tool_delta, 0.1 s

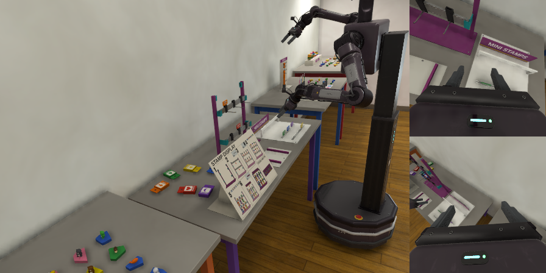R 599 219 2196, -74 66 -7, -13 -4 99, 110. L 423 608 1690, -56 75 36, 38 -15 91, 64. Base. Camera 800, -4 39 92, 99 11 0

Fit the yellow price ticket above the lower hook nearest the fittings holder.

R500500500 L460536506495496499500 B500500500
